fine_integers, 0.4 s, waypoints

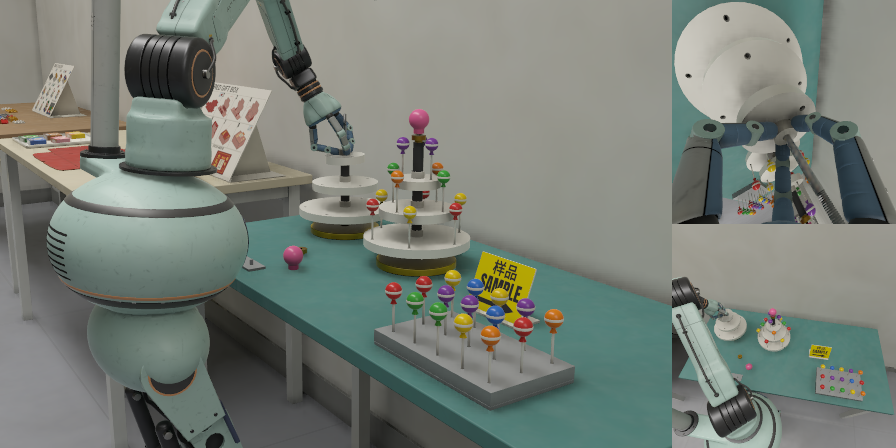R 528 298 200, 37 -34 -86, 63 -59 50, 20, tips 0 -16 133, 17 8 143, -18 8 143. Base. Camera -503 -1315 499, 51 82 -24, 85 -53 0
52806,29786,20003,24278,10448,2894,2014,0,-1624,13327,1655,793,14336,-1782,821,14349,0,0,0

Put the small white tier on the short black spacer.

52733,29884,19979,24270,10462,2896,2262,0,-1717,13327,2554,1299,14138,-2682,1327,14252,13,13,2
